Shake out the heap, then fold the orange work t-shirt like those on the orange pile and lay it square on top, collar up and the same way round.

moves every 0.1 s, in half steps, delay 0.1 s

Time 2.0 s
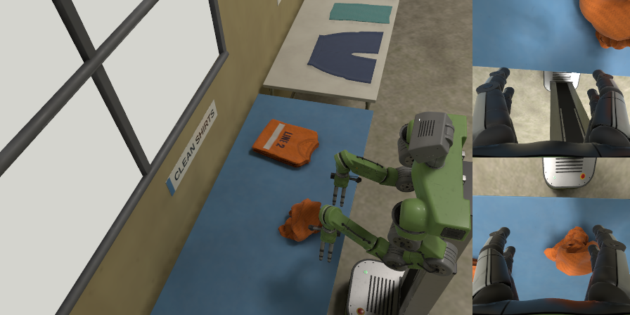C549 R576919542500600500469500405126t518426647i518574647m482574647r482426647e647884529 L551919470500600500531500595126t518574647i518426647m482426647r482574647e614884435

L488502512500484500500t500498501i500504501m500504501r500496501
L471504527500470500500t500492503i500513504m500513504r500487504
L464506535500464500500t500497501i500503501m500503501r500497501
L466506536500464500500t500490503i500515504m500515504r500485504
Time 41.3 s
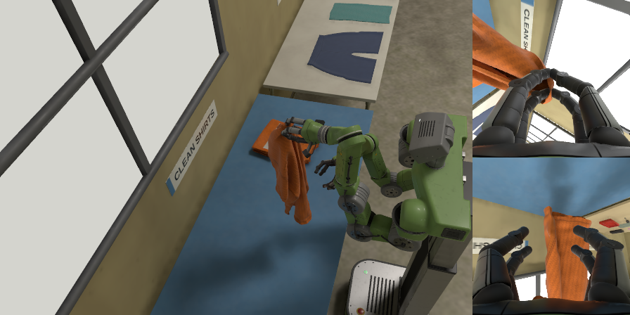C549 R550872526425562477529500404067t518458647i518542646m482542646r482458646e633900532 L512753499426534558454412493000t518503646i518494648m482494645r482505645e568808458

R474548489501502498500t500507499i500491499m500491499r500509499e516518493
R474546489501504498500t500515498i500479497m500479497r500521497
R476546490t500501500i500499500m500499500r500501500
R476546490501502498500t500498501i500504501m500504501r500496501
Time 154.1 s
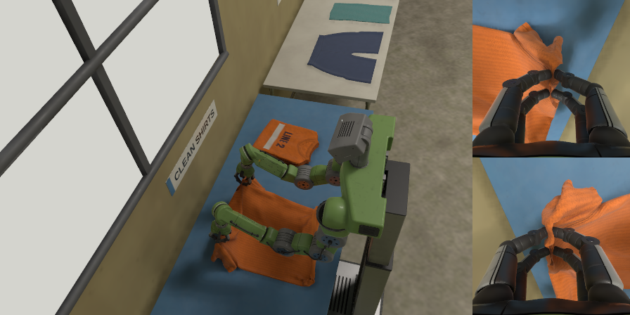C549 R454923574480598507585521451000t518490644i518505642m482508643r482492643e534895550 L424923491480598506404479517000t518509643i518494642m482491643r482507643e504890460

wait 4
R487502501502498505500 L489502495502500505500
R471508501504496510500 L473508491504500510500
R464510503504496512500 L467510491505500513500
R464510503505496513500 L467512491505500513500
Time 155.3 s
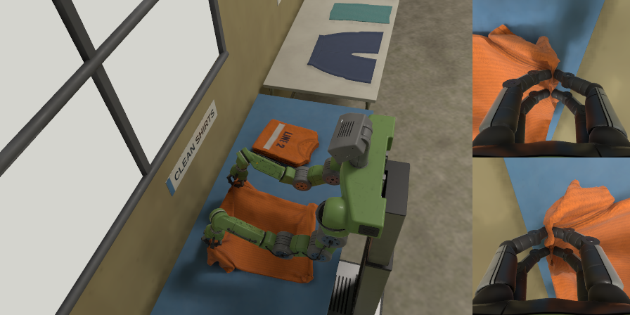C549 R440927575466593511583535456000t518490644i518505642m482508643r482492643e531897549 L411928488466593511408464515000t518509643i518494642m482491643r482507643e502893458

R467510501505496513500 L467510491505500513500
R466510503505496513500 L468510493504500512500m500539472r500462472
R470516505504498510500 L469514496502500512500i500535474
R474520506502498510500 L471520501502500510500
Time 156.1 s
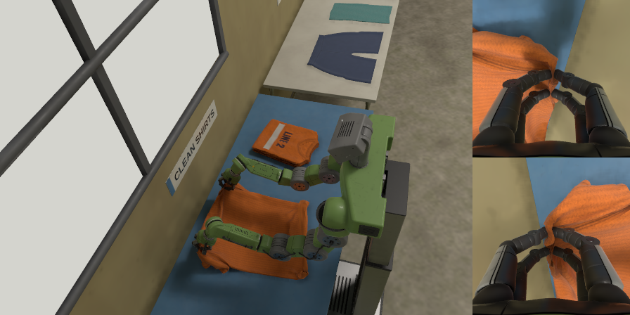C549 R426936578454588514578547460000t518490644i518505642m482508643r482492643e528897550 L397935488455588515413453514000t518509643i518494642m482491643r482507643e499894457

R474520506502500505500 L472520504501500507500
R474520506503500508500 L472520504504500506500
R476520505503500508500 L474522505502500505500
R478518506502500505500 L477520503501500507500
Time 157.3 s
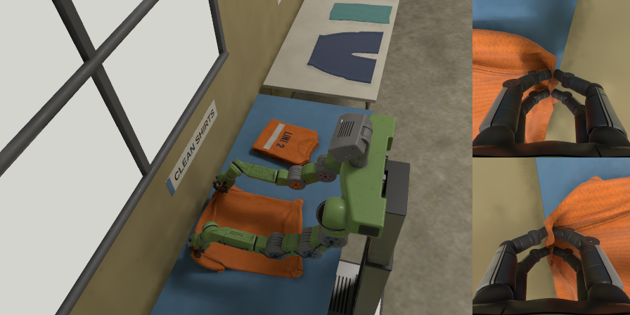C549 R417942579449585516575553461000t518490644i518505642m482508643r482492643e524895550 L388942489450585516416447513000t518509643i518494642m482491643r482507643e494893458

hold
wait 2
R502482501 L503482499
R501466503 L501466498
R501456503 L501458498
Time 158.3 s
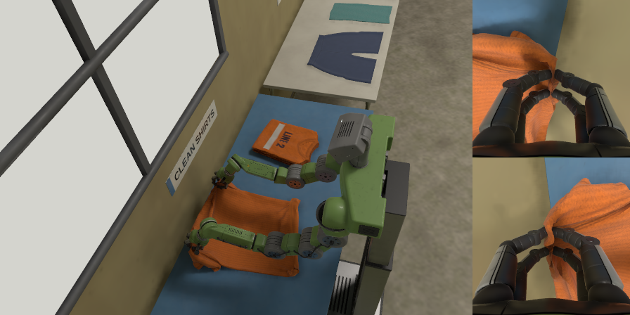C549 R417931580449585516575553461000t518490644i518505642m482508643r482492643e523892551 L388931489449585516416447513000t518509643i518494642m482491643r482507643e493890458

R501458503 L499460497
R502460501 L501458498
R502460501 L503460499
R502474501 L503476499
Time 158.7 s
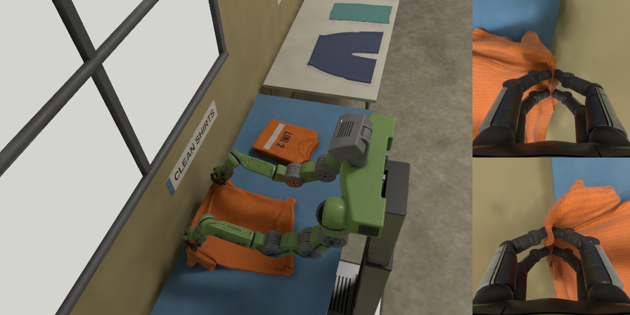C549 R417923581449585516575553461000t518490644i518505642m482508643r482492643e521890552 L387923488449585516416447513000t518509643i518494642m482491643r482507643e492887458

L503490499
hold
R503498499
hold
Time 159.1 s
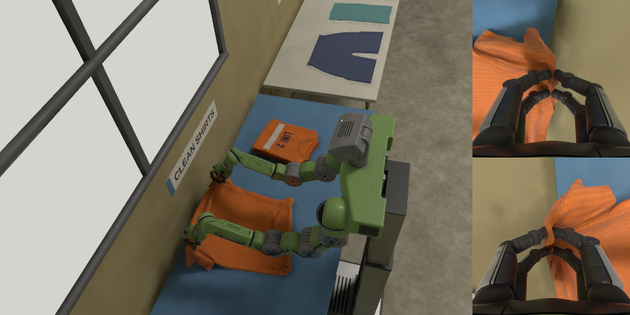C549 R417921581449585516575553461000t518490644i518505642m482508643r482492643e521889552 L387921488449585516416447513000t518509643i518494642m482491643r482507643e491887458

R503500499 L503502499
R503520499501500498500 L503520499
R503542499 L503540499499500497500
R502552501499500497500 L503552499
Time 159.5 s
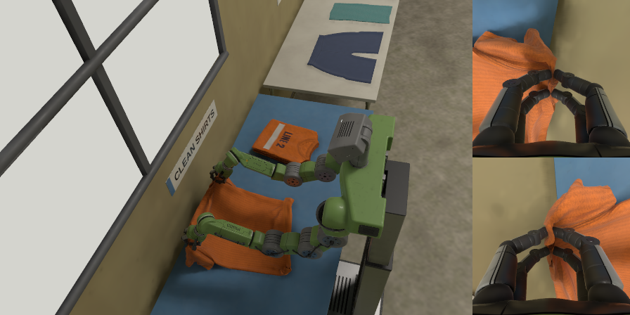C549 R417924581450585516576552461000t518490644i518505642m482508643r482492643e521890551 L387924488450585516416448513000t518509643i518494642m482491643r482507643e492888458

R502554501 L500552500499500497500
R502552501499500497500 L502552501
R505550498499500497500 L504548500499500497500
R514540497499500493500 L513542495499500493500
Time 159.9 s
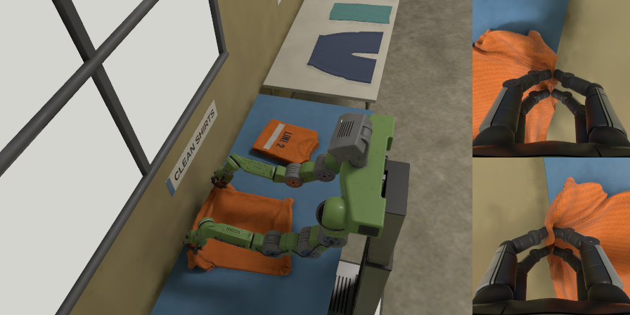C549 R417936581452586515577550460000t518490644i518505642m482508643r482492643e522892551 L387936488452586516414450513000t518509643i518494642m482491643r482507643e492890458

R522532494496500490500 L520532493498500490500
R525528491496500488500 L525530491496500488500
R525530491496500488500 L527530492495500487500
R525530493496498488500 L525528493495500487500
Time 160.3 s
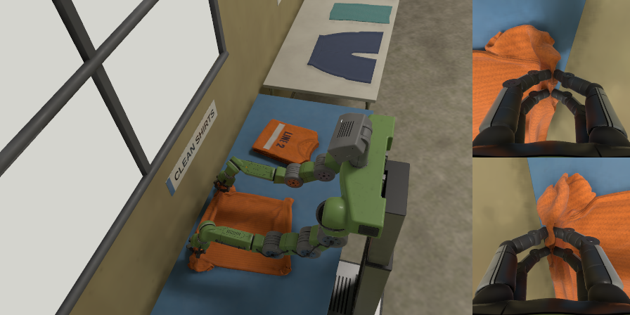C549 R421944579459590513581543459000t518490644i518505642m482508643r482492643e522892551 L391944487459590514411457514000t518509643i518494642m482491643r482507643e492890458

R525530493495500485500 L525528493495500487500
R525528493495500485500 L525528493495500487500
R525526493496500488500 L525528493495500487500
R527526492496500488500 L527526492497500486500
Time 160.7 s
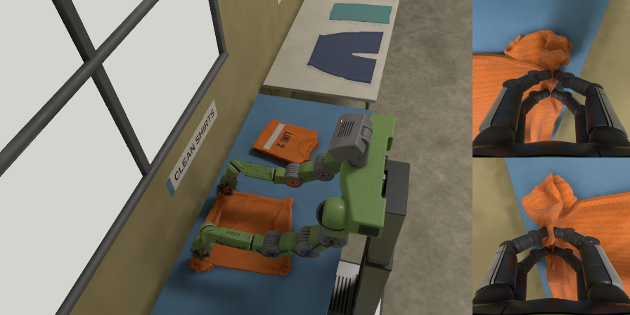C549 R426951578468594510585533458000t518490643i518505642m482508643r482492643e521891552 L396951485468594510407467516000t518509643i518494642m482491643r482507643e491889458

R530524491495500485500 L528522490497500486500
R530522491495500485500 L530520491495500487500
R528520490495500487500 L527520492495500487500
R528520490495500487500 L529520493495500487500
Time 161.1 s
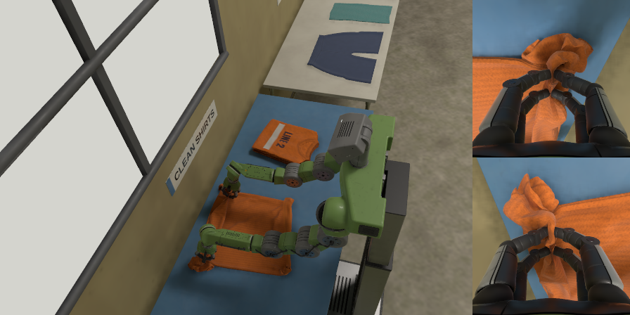C549 R432956576478597507587523457000t518490643i518505642m482508643r482492643e521891552 L402956484478597507404477516000t518509643i518494642m482491644r482507643e490889459

R529520493496500488500 L528520490496500488500
R529520493496498488500 L530522491497500486500
R528518490496498488500 L527518492496500488500
R518510494497500492500 L518510494497500492500
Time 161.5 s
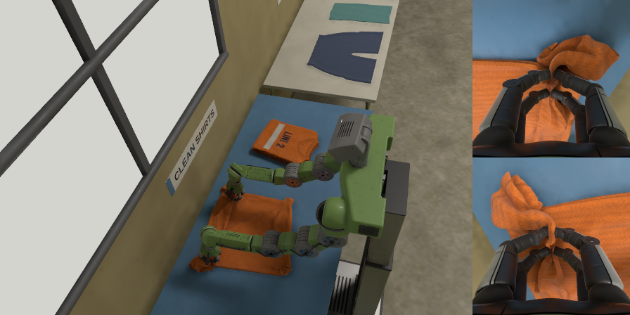C549 R438961574487599504589513457000t518490643i518506642m482508643r482492643e521891552 L408961482488599504402487517000t518509643i518494642m482491644r482507643e490889459

hold
hold
hold
hold
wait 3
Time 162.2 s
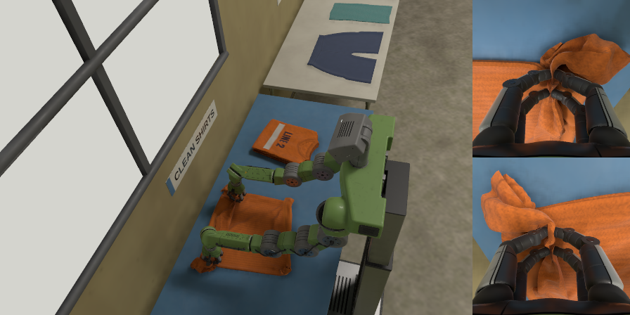C549 R439962574490599503589511456000t518490643i518506642m482508643r482492643e520891552 L409962481490599503402490517000t518509643i518494642m482491644r482507643e490888459

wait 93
R502470501503500508500 L503472499502500510500
R502442501506500518500 L502444501506500518500
R504430500507500520500 L504430500507500520500
R504432500507500520500 L504430500506500522500
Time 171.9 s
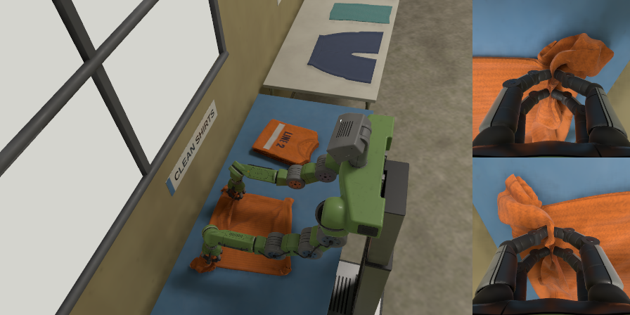C549 R439953574480598506588521457000t518490643i518506642m482508643r482492643e527896550 L409953481480598507404479516000t518509643i518494642m482491644r482507643e496893457

R500432500507500520500 L502434501506500522500
R502434501507500520500 L502434501507500520500
R509426499507500520500 L510426498508500518500
R519416495507500520500 L520416493506500518500
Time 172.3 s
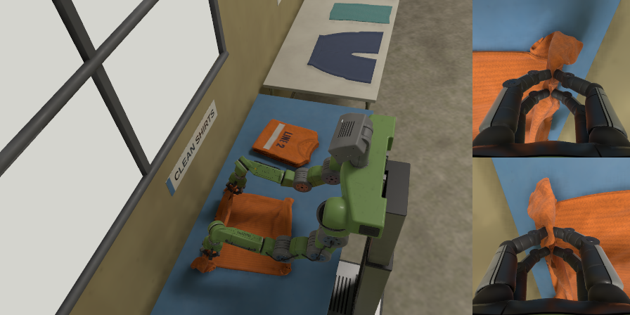C549 R439938574465593511583536458000t518490644i518505642m482508643r482492643e533899548 L409938482465593512408464515000t518509643i518494642m482491644r482507643e504897455

R525410491507500520500 L525410491505500519500
R528410490506500518500 L527408492505500519500
R527410492506500518500 L527410492505500519500
R524412495506500518500 L525412493506502518500
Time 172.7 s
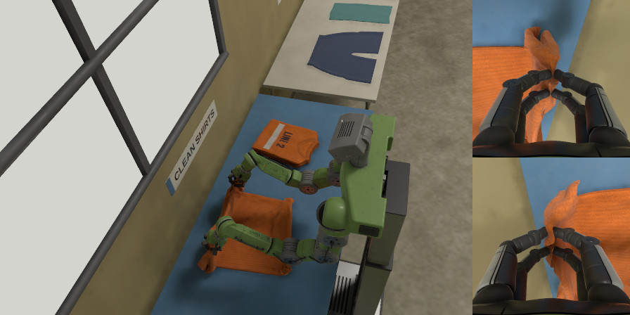C549 R444918572452586515577550460000t518490644i518505642m482508643r482492643e540901546 L414918480452586515414450513000t518509643i518494642m482491644r482507643e511898453

R524412495506500518500 L523412492506502518500
R525412493506500518500 L523412492508500518500
R525412491506500518500 L525412491508500518500
R527410492507500520500 L527410492505500519500
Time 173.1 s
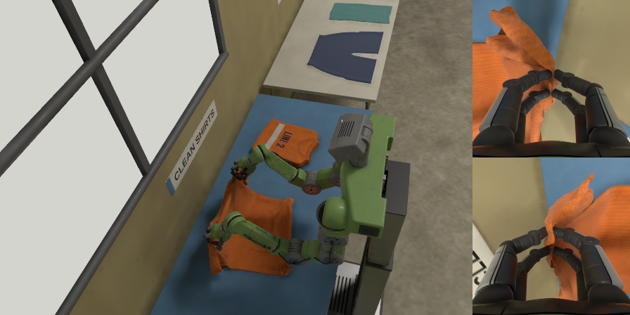C549 R449899571441578519569561462000t518490644i518505642m482508643r482492644e543900545 L418899478441578520422438511000t519509643i518494642m482491643r482507644e515897451

R526410494507500520500 L527412492505500519500
R525412493508500518500 L525412493505500519500
R525412493506500518500m500463473 L523410492508500518500
R525412491506498518500 L525412491508500518500
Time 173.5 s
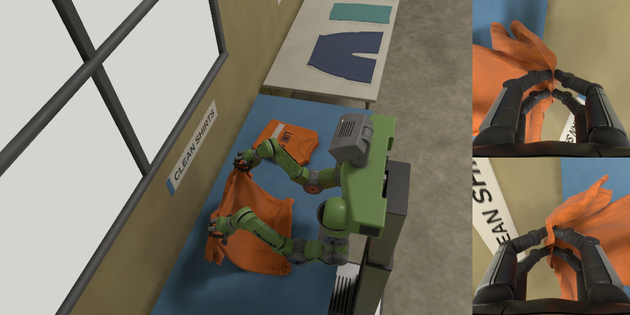C549 R454880569430568523560572466000t518490644i518506642m482507643r482491644e543898545 L423880477430568523432427508000t519509643i518495642m482491643r482508644e516895450

R532410490508498518500 L535412489505500519500r500461471
R543410485509498519500 L544408488502502520500
R549408486509498519500 L547408485502502520500t500473484
R549408486509498519500 L548408483502502520500
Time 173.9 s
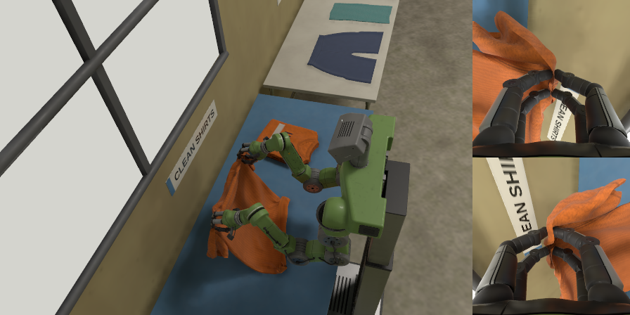C549 R461860567421556525550582471000t518490644i518506642m482507643r482491644e544894544 L431860474421556525443418506000t519509643i518495642m482491643r482508644e517892450

R547408485509498519500 L547408485504502521500
R545410486509500519500 L545408486504502521500t500473483i500536474r500461470
R545410486509500519500r500539471 L545410486502502520500
R547408485509498519500 L547410485502502520500m500539472
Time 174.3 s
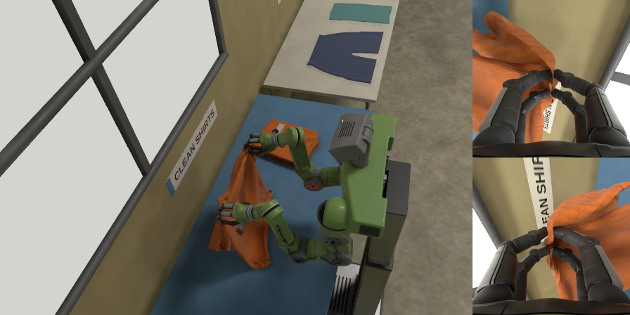C549 R471840564414543528537590478000t518490644i518506642m482507643r482491644e543888543 L441840471414543528457410504000t519509644i518494642m482492643r482508644e517887449

R549408486509498519500 L547410485502502520500
R547412485510498517500 L547412485503502519500
R545432486507498514500 L545430486502502516500
R542454487506498511500 L542454487501500513500r500460470
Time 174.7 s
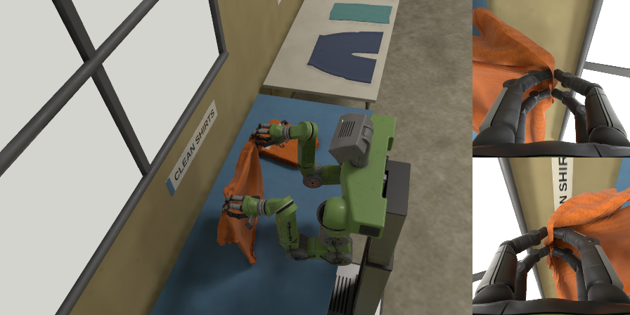C549 R480822561409530529527595484000t518490644i518506642m482507643r482491644e542880542 L450822468409530530469405503000t519509644i518495642m482492643r482508644e515880448

R541464489505500509500 L542464487502500512500
R540466488505500509500 L540466486502500510500
R540466486505500509500 L540466486501500509500
R542466487505500509500 L542466487501502509500e495484491
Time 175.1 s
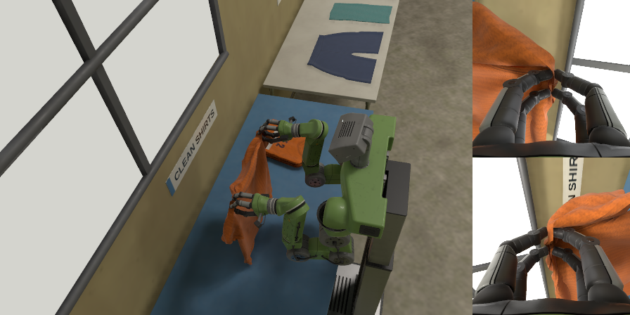C549 R488815558407523530520597488000t518490644i518506642m482507643r482491644e545877540 L458815465407523530476403502000t519509644i518495642m482492643r482508644e516877447

R542466487505500509500 L542466487500502511500e489484489
R535470489506500507500e506492492 L535470489501500509500e497486492
R520482493 L520482493
L507494499
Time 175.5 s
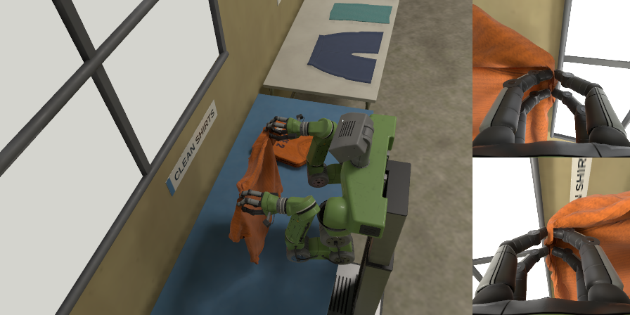C549 R495809556406518530516598491000t518490644i518506642m482507643r482491644e547874537 L465809463406518530482402502000t519509644i518495642m482492643r482508644e515874445

hold
hold
hold
B497500500
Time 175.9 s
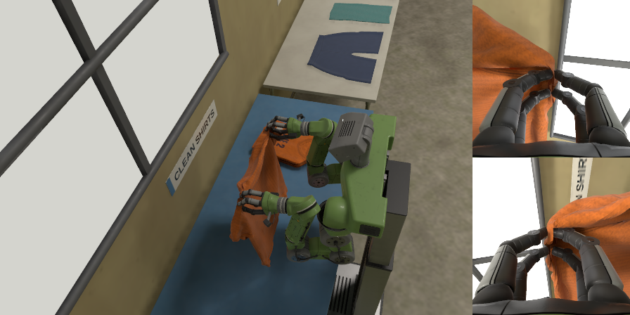C549 R495809556407518531516598491000t518490644i518506642m482507643r482491644e547874537 L465809463406518530482402502000t519509644i518495642m482492643r482508644e516874445

L504498500499500502500 B489501500
B478502500
R513496495501500503500 B468503500
R518494492 B459503500
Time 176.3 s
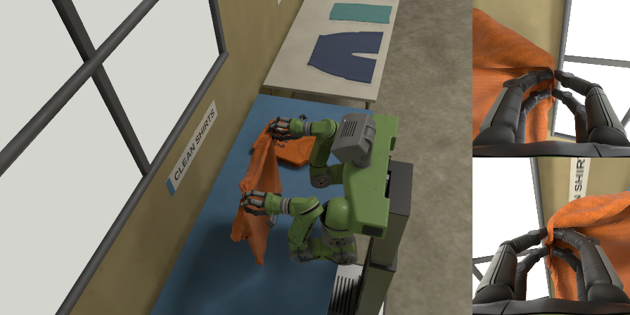C549 R501810554407518531516598491000t518490644i518506642m482507643r482491644e555874533 L471810461406518530482402502000t519509644i518495642m482492643r482508644e523874442

B450504500
B443505499
B439505499
B436505500
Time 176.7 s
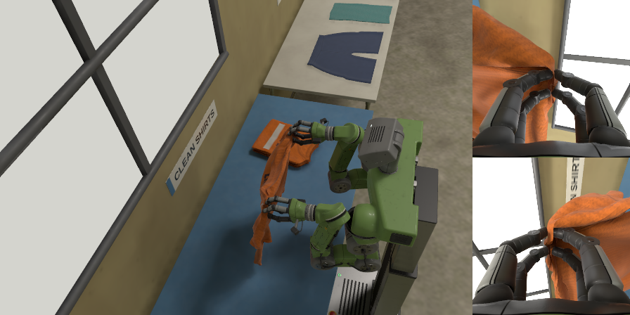C549 R525809544406517531515598491000t518490644i518506642m482507643r482491644e577874525 L495809451406517530482402502000t519509644i518495642m482492643r482508644e545874433

B435506500
B435506500
B437505499
B440505500
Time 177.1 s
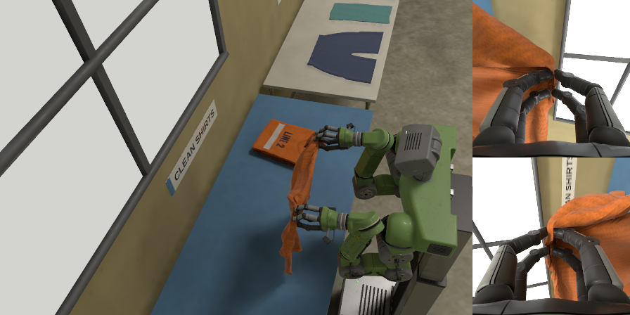C549 R551809533406517531515598491000t518490644i518506642m482507643r482491644e602874514 L520809440406517530482402502000t519509644i518495642m482492643r482508644e571874422

B445505500
B451504500
B459503499
B468503500
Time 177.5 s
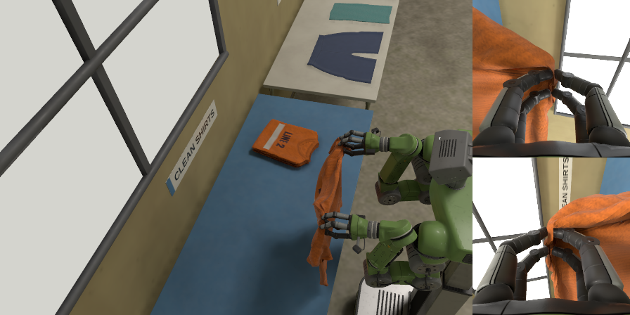C549 R572809524406517531515598491000t518490644i518506642m482507643r482491644e622874505 L541809431406517531483402502000t519509644i518495642m482492643r482508644e591874414

B478502500
B488501500
hold
hold
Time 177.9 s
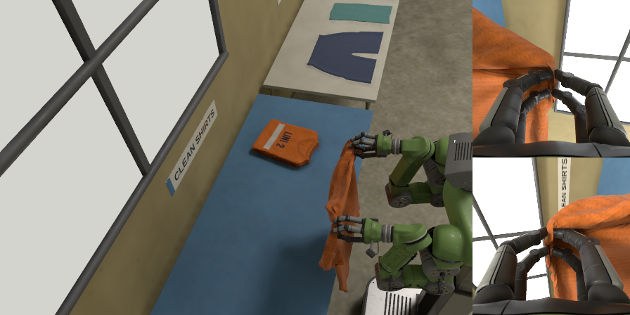C549 R577809522406517531515598491000t518490644i518506642m482507642r482491644e628874503 L547809429406517531483402502000t519509644i518495642m482492643r482508644e596874411

hold
hold
hold
L510496496
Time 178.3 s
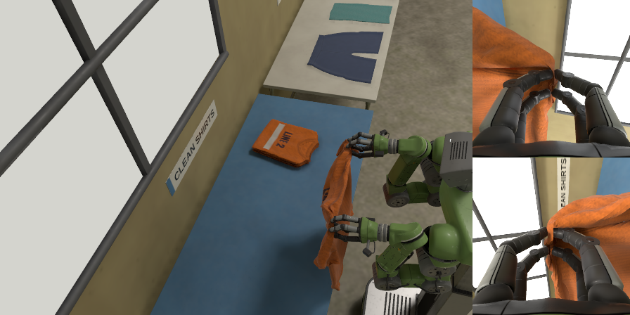C549 R576809522407518531516598491000t518490644i518506642m482507643r482491644e628874503 L545809430406518531482402502000t519509644i518495642m482492643r482508644e596874411

hold
hold
hold
hold
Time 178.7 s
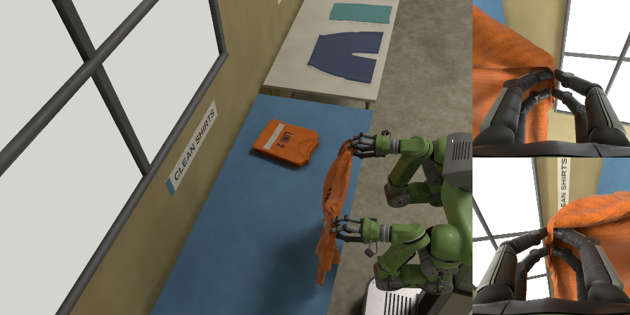C549 R576809522407518531516598491000t518490644i518506642m482507643r482491644e628874503 L546809429406518531482402502000t519509644i518495642m482492643r482508644e596874411

hold
hold
R507498499 L507498499
hold
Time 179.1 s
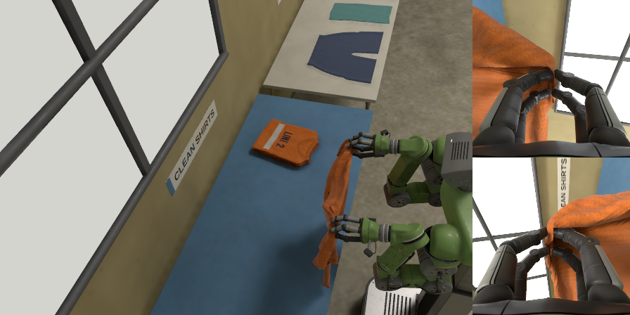C549 R576809522407518531516598491000t518490644i518506642m482507643r482491644e628874503 L546809429406518531482402502000t519509644i518495642m482492643r482508644e596874411

hold
hold
hold
hold
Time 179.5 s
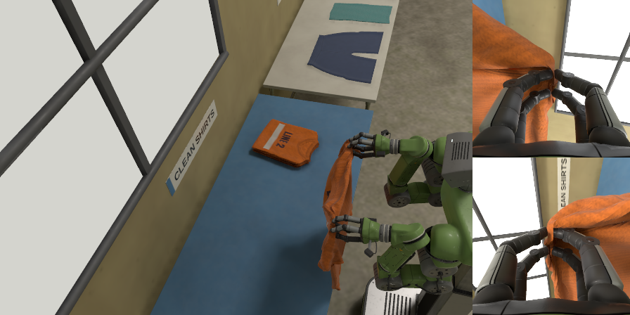C549 R576809522407518531516598491000t518490644i518506642m482507643r482491644e628874503 L546809430406518531482402502000t519509644i518495642m482492643r482508644e596874411

hold
hold
hold
hold
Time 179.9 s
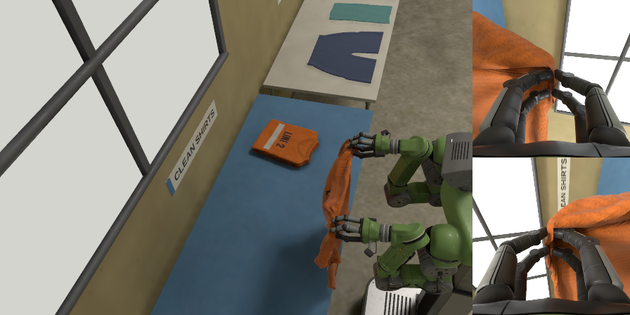C549 R576809522407518531516598491000t518490644i518506642m482507643r482491644e628874503 L546809429406518531482402502000t519509644i518495642m482492643r482508644e596874411

hold
hold
hold
hold
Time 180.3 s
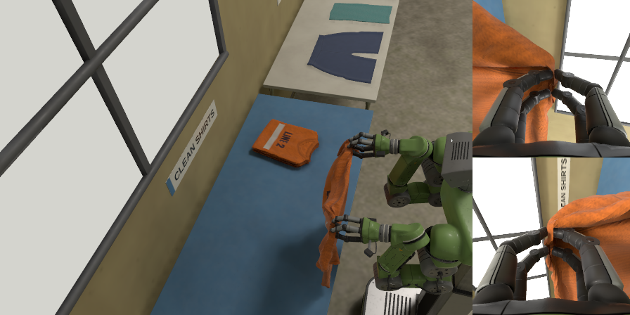C549 R576809522407518531516598491000t518490644i518506642m482507643r482491644e628874503 L546809430406518531482402502000t519509644i518495642m482492643r482508644e596874411

hold
hold
hold
hold
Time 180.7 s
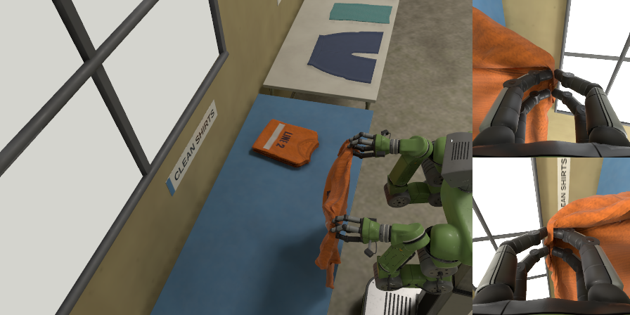C549 R576809522407518531516598491000t518490644i518506642m482507643r482491644e628874503 L546809429406518531482402502000t519509644i518495642m482492643r482508644e596874411

hold
hold
hold
hold
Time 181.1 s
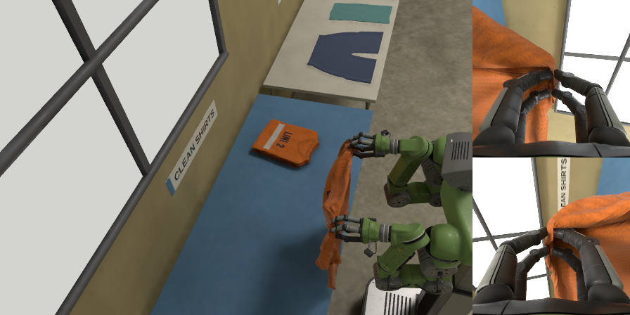C549 R576809522407518531516598491000t518490644i518506642m482507643r482491644e628874503 L546809430406518531482402502000t519509644i518495642m482492643r482508644e596874411

hold
hold
hold
hold
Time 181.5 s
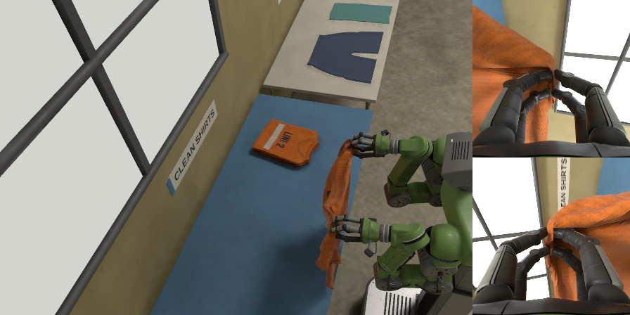C549 R576809522407518531516598491000t518490644i518506642m482507643r482491644e628874503 L546809429406518531482402502000t519509644i518495642m482492643r482508644e596874411

hold
hold
hold
hold
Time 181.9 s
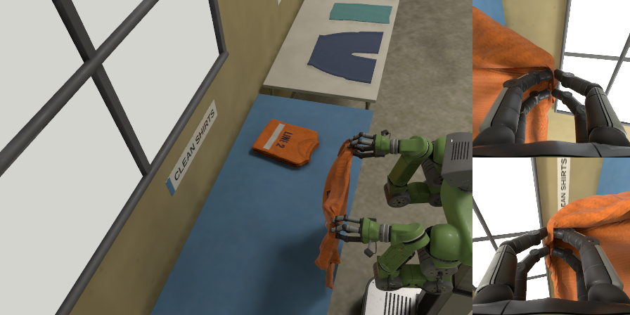C549 R576809522407518531516598491000t518490644i518506642m482507643r482491644e628874503 L546809430406518531482402502000t519509644i518495642m482492643r482508644e596874411

hold
hold
hold
hold
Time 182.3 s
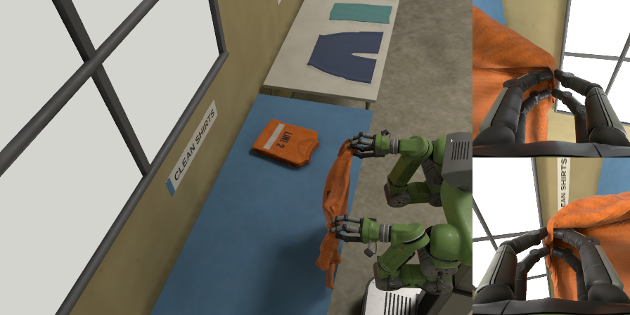C549 R576809522407518531516598491000t518490644i518506642m482507643r482491644e628874503 L546809430406518531482402502000t519509644i518495642m482492643r482508644e596874411

hold
hold
hold
hold
hold
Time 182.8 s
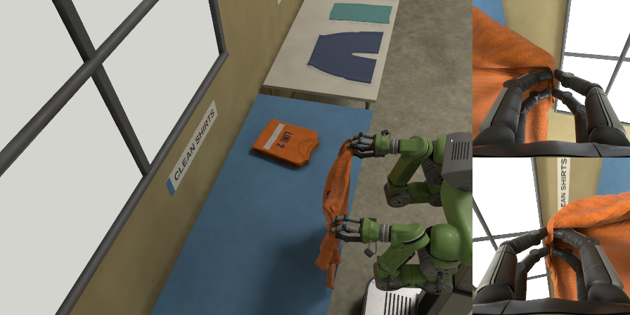C549 R576809522407518531516598491000t518490644i518506642m482507643r482491644e628874503 L546809430406518531482402502000t519509644i518495642m482492643r482508644e596874411

hold
hold
R500510504499500497500 L500504504499500497500
R498524510499500493500 L498510510497500492500
R497530512498500490500 L498512514497500492500e508494516
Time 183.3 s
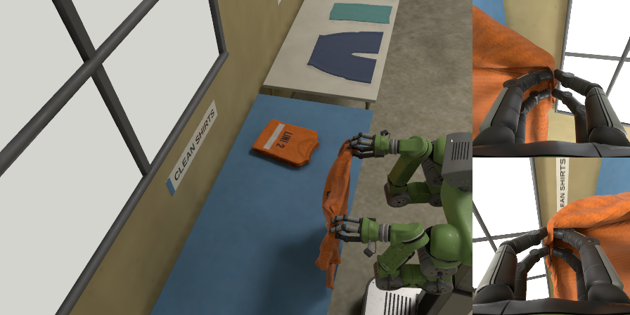C549 R576812523407520531518598490000t518490644i518506642m482507643r482491644e629876504 L545810430407521530479402503000t519509644i518495642m482492643r482508644e598874412

R497530512497500492500 L498510514497500492500e504496517
R497530514497500492500 L498510514497500492500e505494515
R495528513498498490500 L497512512497500492500e506494511
R495528511498498490500 L497512512497500492500e504496510
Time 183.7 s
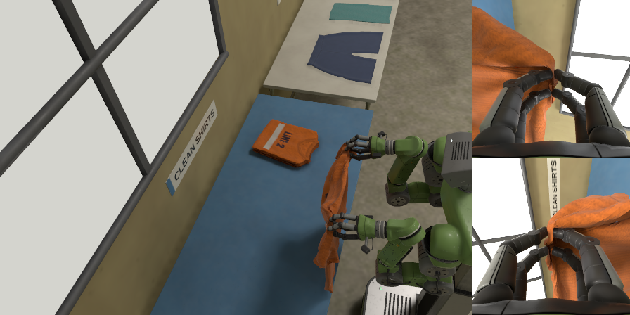C549 R574819526408527530525596488000t518490644i518506642m482507643r482491644e630878507 L544813434408527530473404506000t519509644i518495642m482492643r482508644e599873415

R496528509499500491500 L497512512498500490500e504496510
R498530506499500493500 L497514507499500493500
R498532504498500495500 L497518503500500496500
R497534501498500495500e518524499 L498520499499500497500
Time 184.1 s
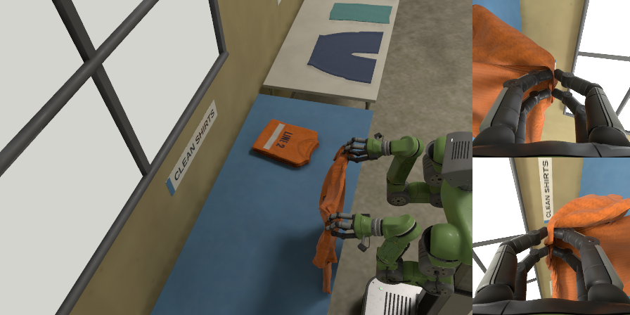C549 R573826528410532529530595487000t518490644i518506642m482507643r482491644e632882509 L543817436410532530468405507000t519509644i518495642m482492643r482508644e600873417

R495532502e520522498 L496522500498500495500
R488526504500500496500e508518501 L490520504498500495500
R482520506500500496500 L482518508
R477518508498500495500 L477516508499500497500
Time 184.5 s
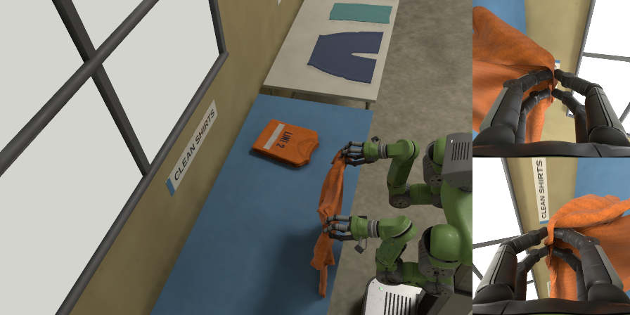C549 R570832529411536529533593486000t518490644i518506642m482507643r482491644e634886508 L540822436411535529465407508000t519509644i518495642m482492643r482508644e599876417

R475518507 L475516507498500495500
R475518507500500496500 L475518507498500495500
R477518508500500496500 L477520508500500496500
R472528510497500497500e496504505 L473528508499500497500e499518502
